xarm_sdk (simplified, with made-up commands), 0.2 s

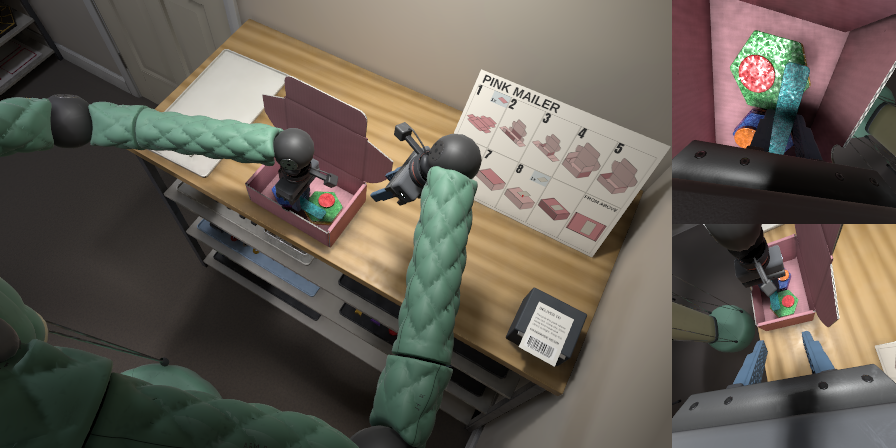R 741 -410 228, -3 57 -82, 100 -2 -6, 50. L 707 -204 39, 0 0 -100, -100 2 0, 27. Base. Camera 216 -646 1095, 40 28 -87, 54 -84 -2
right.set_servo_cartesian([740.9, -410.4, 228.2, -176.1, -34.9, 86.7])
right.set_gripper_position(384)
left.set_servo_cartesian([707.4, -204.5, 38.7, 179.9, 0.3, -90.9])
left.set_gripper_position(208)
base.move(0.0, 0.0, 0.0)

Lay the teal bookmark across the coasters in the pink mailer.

right.set_servo_cartesian([740.8, -410.5, 228.2, -176.1, -35.0, 86.7])
left.set_servo_cartesian([707.8, -204.4, 32.1, 179.9, 0.0, -91.1])
left.set_gripper_position(147)
